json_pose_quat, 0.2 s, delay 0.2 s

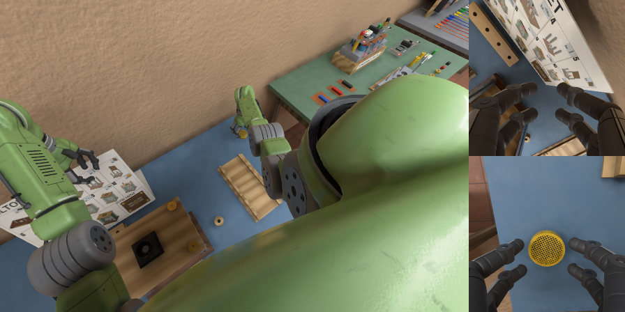R 558 -407 780, -1 0 -100, -1 100 0, 53, tips 19 -35 146, 18 35 147, -18 35 147, -18 -35 147. L 539 222 1064, 0 0 -100, 83 -56 0, 23, tips 18 19 147, 18 -19 146, -18 -19 146, -18 19 147. Base. Camera 88 -37 1601, 39 -26 -88, -56 -83 0
{"right": {"position": [0.558, -0.407, 0.780], "rotation": [0.003, 0.007, -1.000, 0.000], "gripper": 0.053, "thumb": [0.019, -0.035, 0.146], "index": [0.018, 0.035, 0.147], "middle": [-0.018, 0.035, 0.147], "ring": [-0.018, -0.035, 0.147]}, "left": {"position": [0.539, 0.222, 1.064], "rotation": [0.002, -0.884, -0.468, 0.000], "gripper": 0.023, "thumb": [0.018, 0.019, 0.147], "index": [0.018, -0.019, 0.146], "middle": [-0.018, -0.019, 0.146], "ring": [-0.018, 0.019, 0.147]}, "base": [0.000, 0.000, 0.000]}

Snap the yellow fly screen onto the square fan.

{"right": {"position": [0.558, -0.408, 0.765], "rotation": [0.001, 0.007, -1.000, 0.000], "gripper": 0.027, "thumb": [0.019, -0.023, 0.146], "index": [0.018, 0.023, 0.147], "middle": [-0.018, 0.023, 0.147], "ring": [-0.018, -0.023, 0.147]}, "left": {"gripper": 0.022, "thumb": [0.018, 0.020, 0.147]}}
